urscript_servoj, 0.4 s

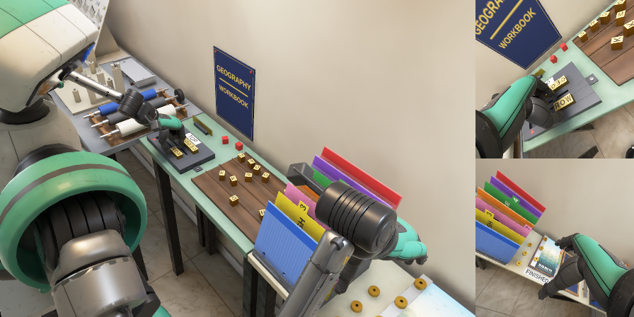R joints -8 64 53 120 75 -97 8, 380 -459 1093, 0 0 -100, 100 0 0, 96, tips 15 -12 123, 21 106 124, 4 106 125, -13 107 122, -28 104 102. L joints 74 84 -97 134 30 -55 73, 405 271 838, -1 1 -100, -100 -5 0, 14, tips 15 -26 125, 15 -67 126, 7 -43 71, -10 -41 61, -22 -40 55. Torso joints 256. Base. Camera 24 -621 1585, 44 63 -64, 82 -58 0
servoj([-0.1312, 1.1110, 0.9190, 2.0952, 1.3136, -1.6923, 0.1447]) # right
rq_move(0) # right
set_thumb([0.015, -0.012, 0.123]) # right
set_index([0.021, 0.106, 0.124]) # right
set_middle([0.004, 0.106, 0.125]) # right
set_ring([-0.013, 0.107, 0.122]) # right
set_little([-0.028, 0.104, 0.102]) # right
servoj([1.2968, 1.4692, -1.6873, 2.3313, 0.5298, -0.9659, 1.2780]) # left
rq_move(218) # left
set_thumb([0.015, -0.026, 0.125]) # left
set_index([0.015, -0.067, 0.126]) # left
set_middle([0.007, -0.043, 0.071]) # left
set_ring([-0.010, -0.041, 0.061]) # left
set_little([-0.022, -0.040, 0.055]) # left
set_torso([0.256])
set_base([0.000, 0.000, 0.0000])

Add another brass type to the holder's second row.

servoj([-0.1312, 1.1122, 0.9175, 2.0939, 1.3135, -1.6910, 0.1449]) # right
servoj([1.3482, 1.4591, -1.6331, 2.3302, 0.7138, -0.9012, 1.0078]) # left
rq_move(223) # left
set_thumb([0.015, -0.028, 0.125]) # left
set_index([0.015, -0.066, 0.126]) # left
set_middle([0.006, -0.043, 0.074]) # left
set_ring([-0.010, -0.040, 0.066]) # left
set_little([-0.021, -0.039, 0.060]) # left
set_base([0.000, 0.000, -0.0002])
